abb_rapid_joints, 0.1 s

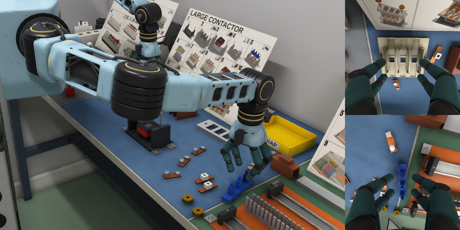R joints 91 67 -102 88 -89 78 -99, 493 -395 64, 0 0 -100, 50 -87 0, 36, tips 19 -26 131, 19 27 131, -19 26 131, -19 -25 131. L joints 111 50 -126 113 -85 67 -14, 433 204 69, 0 0 -100, 30 -95 0, 66, tips 19 41 131, 19 -41 131, -19 -41 131, -19 41 131. Torso joints 713. Base. Camera 9 -1178 681, 31 83 -47, 94 -34 3
T_ROB_R: MoveAbsJ [90.7,66.9,-102.3,88.4,-89.3,78.0,-98.6], vmax, fine, tool0;
T_ROB_R: g_MoveTo 36.3;
T_ROB_R: Set_thumb [18.7,-25.7,131.0];
T_ROB_R: Set_index [18.6,26.8,130.7];
T_ROB_R: Set_middle [-18.6,26.0,131.2];
T_ROB_R: Set_ring [-18.6,-25.5,131.0];
T_ROB_L: MoveAbsJ [111.2,49.5,-125.8,113.2,-84.7,66.8,-14.4], vmax, fine, tool0;
T_ROB_L: g_MoveTo 66.0;
T_ROB_L: Set_thumb [18.7,40.9,131.1];
T_ROB_L: Set_index [18.6,-41.2,131.1];
T_ROB_L: Set_middle [-18.6,-41.3,130.9];
T_ROB_L: Set_ring [-18.6,41.2,130.9];
Set_torso [713.4];
Set_base [0.0,0.0,0.0];

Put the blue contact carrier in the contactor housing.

T_ROB_R: MoveAbsJ [88.0,65.8,-103.2,87.3,-90.3,74.9,-97.9], vmax, fine, tool0;
T_ROB_R: g_MoveTo 29.1;
T_ROB_R: Set_thumb [18.7,-20.7,131.0];
T_ROB_R: Set_index [18.6,22.8,130.7];
T_ROB_R: Set_middle [-18.6,21.0,131.2];
T_ROB_R: Set_ring [-18.6,-20.5,131.0];
T_ROB_L: g_MoveTo 66.6;
T_ROB_L: Set_thumb [18.7,41.9,130.9];
T_ROB_L: Set_index [18.6,-41.6,131.1];
T_ROB_L: Set_middle [-18.6,-41.7,130.9];
T_ROB_L: Set_ring [-18.6,41.6,130.9];
